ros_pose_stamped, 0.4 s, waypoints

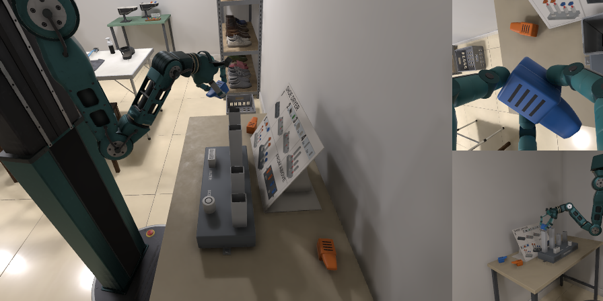R 346 310 312, 29 55 -78, -44 -65 -62, 42, tips 0 -28 151, 26 15 152, -26 15 152. Base. Camera 553 -496 689, -19 76 -62, 98 20 -6
pose: {position: {x: 0.3459, y: 0.3097, z: 0.3119}, orientation: {x: -0.907, y: 0.263, z: -0.066, w: 0.322}}
gripper: {position: 0.0419}
thumb: {thumb_x: 0.0000, thumb_y: -0.0281, thumb_z: 0.1514}
index: {index_x: 0.0256, index_y: 0.0148, index_z: 0.1523}
middle: {middle_x: -0.0260, middle_y: 0.0150, middle_z: 0.1522}
base: {forward: 0.0000, left: 0.0000, turn_left: 0.000}

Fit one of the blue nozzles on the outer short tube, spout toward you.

pose: {position: {x: 0.4303, y: 0.1844, z: 0.3216}, orientation: {x: -0.854, y: 0.406, z: -0.127, w: 0.299}}
gripper: {position: 0.0274}
thumb: {thumb_x: 0.0000, thumb_y: -0.0204, thumb_z: 0.1488}
index: {index_x: 0.0096, index_y: 0.0088, index_z: 0.1463}
middle: {middle_x: -0.0100, middle_y: 0.0090, middle_z: 0.1462}
base: {forward: 0.0001, left: 0.0000, turn_left: 0.000}
